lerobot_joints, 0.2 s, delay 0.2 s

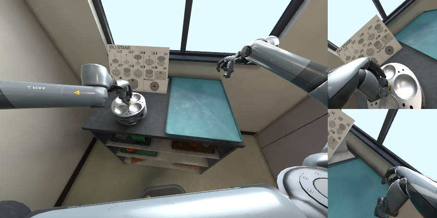R joints 57 81 -52 86 90 -53 18, 674 -404 179, -1 17 -99, 100 6 0, 22, tips 17 20 107, 26 73 109, 6 43 74, -13 40 67. L joints 105 80 -114 131 55 -45 77, 546 145 148, -1 0 -100, -97 23 0, 23, tips 16 -26 123, 25 -65 124, 6 -66 124, -14 -42 56. Torso joints 655. Base. Head -5 50. Camera 125 -6 546, 64 -6 -77, -9 -100 0
{"right_j1.pos": 56.6, "right_j2.pos": 81.2, "right_j3.pos": -52.0, "right_j4.pos": 86.4, "right_j5.pos": 90.4, "right_j6.pos": -52.8, "right_j7.pos": 18.5, "right_grip.pos": 23, "right_thumb_x.pos": 17.2, "right_thumb_y.pos": 19.5, "right_thumb_z.pos": 107.4, "right_index_x.pos": 26.3, "right_index_y.pos": 72.7, "right_index_z.pos": 109.4, "right_middle_x.pos": 5.6, "right_middle_y.pos": 43.4, "right_middle_z.pos": 74.5, "right_ring_x.pos": -13.1, "right_ring_y.pos": 40.2, "right_ring_z.pos": 66.7, "left_j1.pos": 105.1, "left_j2.pos": 80.4, "left_j3.pos": -113.9, "left_j4.pos": 131.4, "left_j5.pos": 54.8, "left_j6.pos": -45.0, "left_j7.pos": 76.6, "left_grip.pos": 24, "left_thumb_x.pos": 16.3, "left_thumb_y.pos": -25.9, "left_thumb_z.pos": 123.2, "left_index_x.pos": 25.2, "left_index_y.pos": -65.4, "left_index_z.pos": 124.2, "left_middle_x.pos": 5.6, "left_middle_y.pos": -66.0, "left_middle_z.pos": 124.5, "left_ring_x.pos": -13.5, "left_ring_y.pos": -42.3, "left_ring_z.pos": 56.3, "t1.pos": 654.9, "forward.pos": 0.0, "left.pos": 0.0, "turn_left.pos": 0.0, "pan.pos": -5.2, "tilt.pos": 50.0}

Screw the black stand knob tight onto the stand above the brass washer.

{"right_j1.pos": 56.8, "right_j2.pos": 80.9, "right_j3.pos": -52.1, "right_j4.pos": 86.0, "right_j5.pos": 90.3, "right_j6.pos": -53.0, "right_j7.pos": 18.3, "right_grip.pos": 23, "right_thumb_x.pos": 17.3, "right_thumb_y.pos": 19.8, "right_thumb_z.pos": 107.5, "right_index_x.pos": 26.0, "right_index_y.pos": 72.8, "right_index_z.pos": 109.3, "right_middle_x.pos": 5.6, "right_middle_y.pos": 43.7, "right_middle_z.pos": 74.1, "right_ring_x.pos": -13.2, "right_ring_y.pos": 40.0, "right_ring_z.pos": 66.6, "left_j1.pos": 108.9, "left_j2.pos": 81.0, "left_j3.pos": -115.3, "left_j4.pos": 124.4, "left_j5.pos": 91.9, "left_j6.pos": -27.8, "left_j7.pos": 15.8, "left_grip.pos": 9, "left_thumb_x.pos": 19.1, "left_thumb_y.pos": -44.8, "left_thumb_z.pos": 117.6, "left_index_x.pos": 24.2, "left_index_y.pos": -56.3, "left_index_z.pos": 121.9, "left_middle_x.pos": 5.6, "left_middle_y.pos": -57.3, "left_middle_z.pos": 121.4, "left_ring_x.pos": -13.4, "left_ring_y.pos": -42.3, "left_ring_z.pos": 56.2, "t1.pos": 653.9, "forward.pos": 0.0, "left.pos": 0.0, "turn_left.pos": 0.0, "pan.pos": -5.2, "tilt.pos": 50.0}
